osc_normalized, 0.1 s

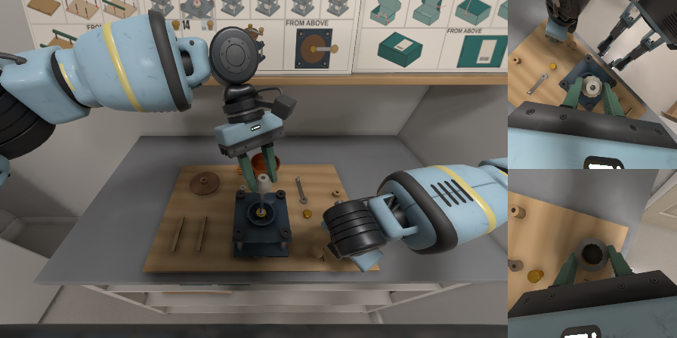R 356 -234 892, 22 -38 -90, -86 -51 0, 55. L 409 -16 1081, -37 -24 -90, -54 84 0, 36. Base. Head 0 46. Camera 178 0 1350, 70 0 -72, 0 -100 0

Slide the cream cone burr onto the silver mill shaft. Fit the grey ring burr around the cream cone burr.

[0.000, 0.000, 0.000, 0.000, 0.000, 0.000, 0.18, 0.000, 0.001, -0.011, 0.000, 0.000, 0.000, 0.40, 0.000, 0.000, 0.000, 0.000, 0.000]
